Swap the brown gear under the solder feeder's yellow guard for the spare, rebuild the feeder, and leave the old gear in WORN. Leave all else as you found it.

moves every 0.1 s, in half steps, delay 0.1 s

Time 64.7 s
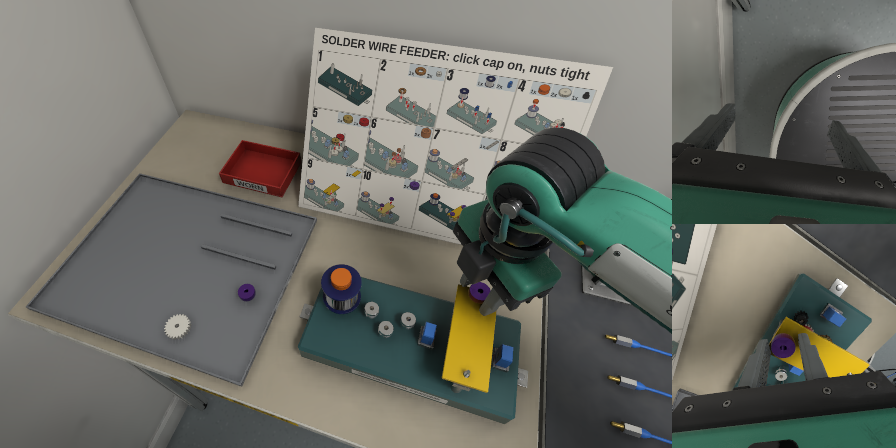C553 R536619309500600500516500401034e591568235 L384754258505599515591502459110e352639185

R498498499500616500500
R498498499500616500500e499500502
R499498497501616498500
R499496497501616498500
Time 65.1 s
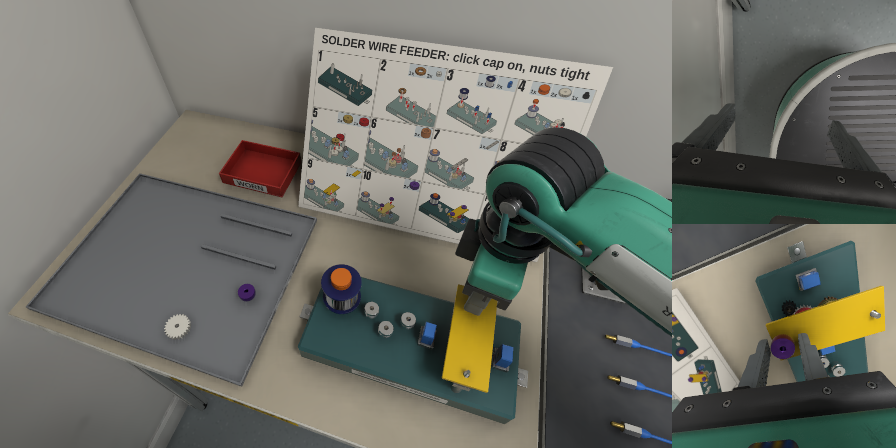C553 R536619309500600500435500424034e591568235 L384754258505599515591502459110e352639185

R496498498500614500500
R496498498500616500500
R498498499500618500500
R498498499500614500500e500502500
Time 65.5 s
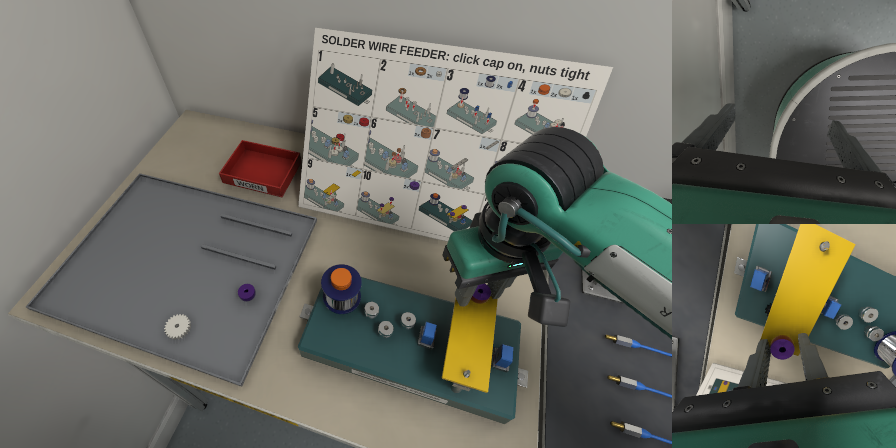C553 R536619309500600500400500500034e591570235 L384754258505599515591502459110e352639184

R499498497500614500500
R499498497501616498500
R498498499501618498500
R498498499500616500500
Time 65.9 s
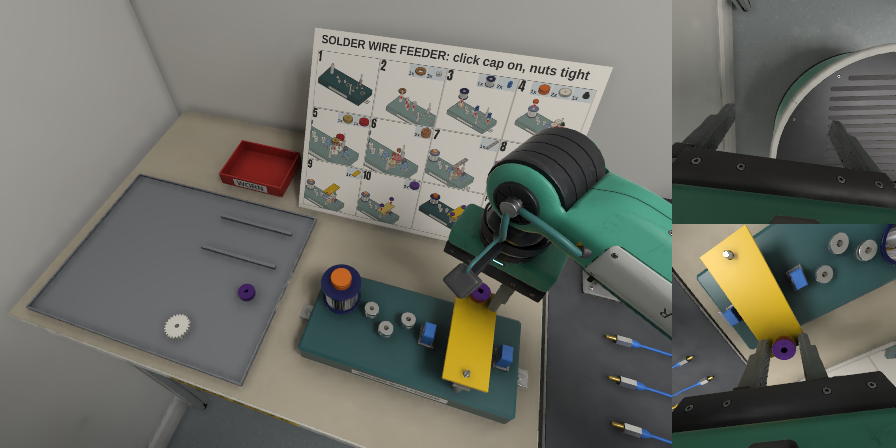C553 R536619309500600500435500576034e591572235 L384754258505599515591502459110e352639184

R498498499500616500500e499502502
R497498497500614500500
R496498498500594500500
R498498499500568500466
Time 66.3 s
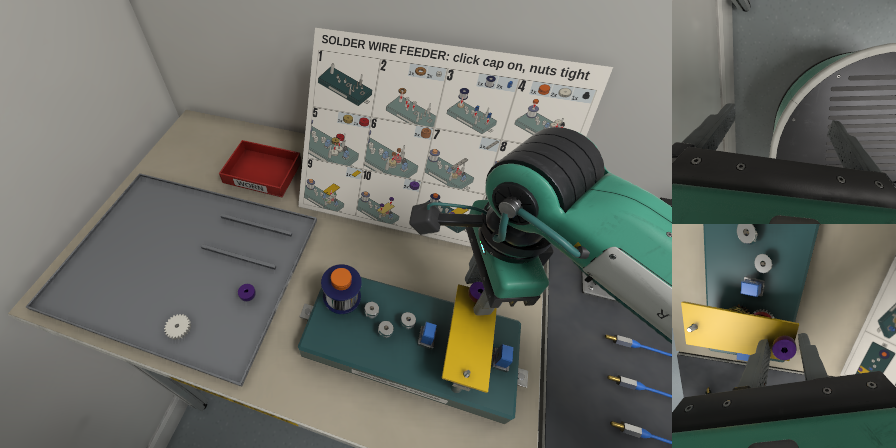C553 R536619309500600500514500599034e590573235 L384754258505599515591502459110e352639184

R498498499500538500500
hold
R497498497500502500500
R497498497500498500500
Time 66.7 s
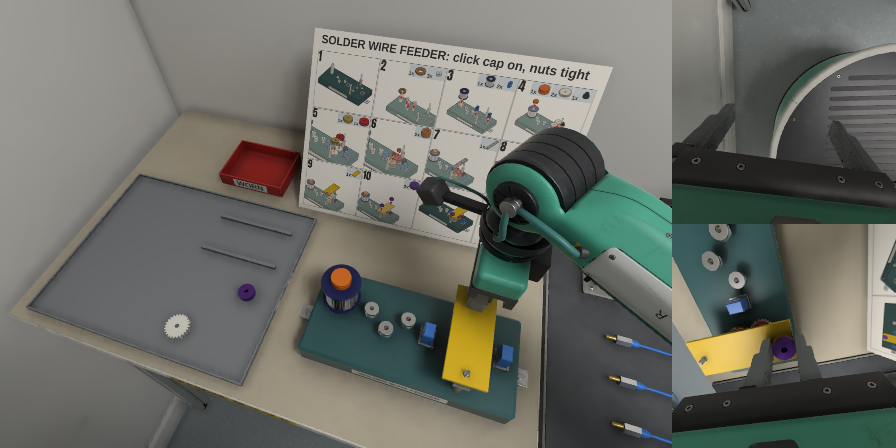C553 R536619310500600500537500593026e590573235 L384754258505599515591502459110e352639184

R497498497500472500500
R497498497500438500500
R497498497500410500500
R497498497500392500500
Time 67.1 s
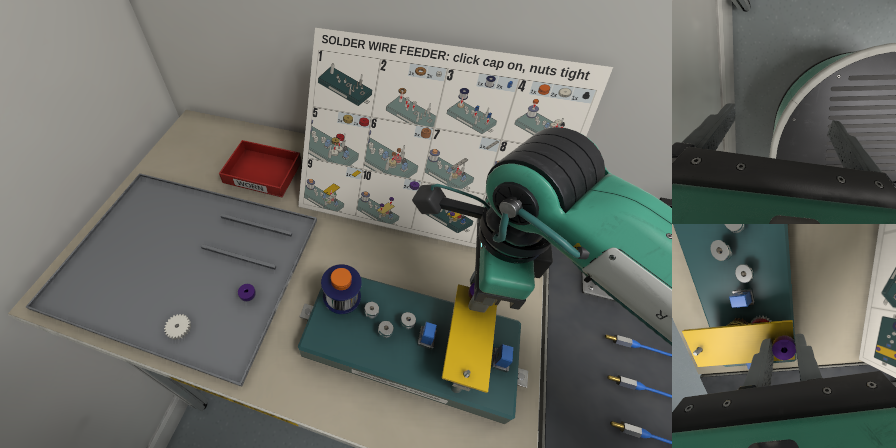C553 R536619310500600500509500600026e590573235 L384754258505599515591502459110e352639184

R497498497500384500500e501488503
R497498497500384500500
R496496498500384500500
R496496498500382500500
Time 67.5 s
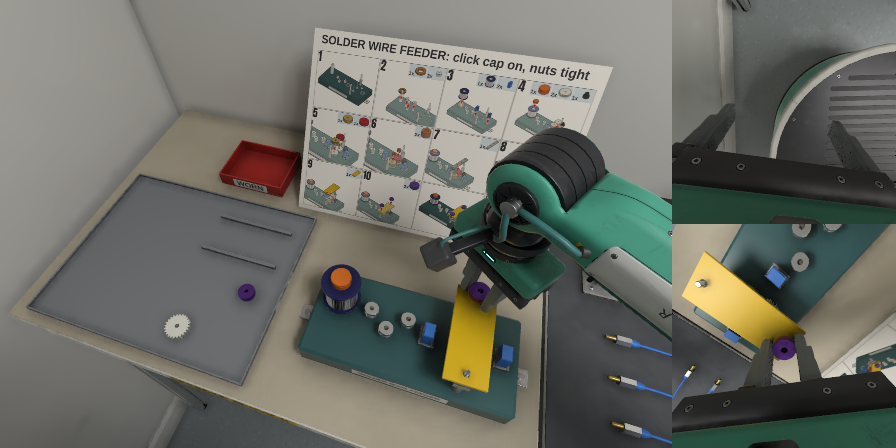C553 R536619309500600500431500572026e591571235 L384754258505599515591502459110e352639184

R496498498500382500500
R496498498500386500500
R496498498500386500500e502490501
R496498498500384500500
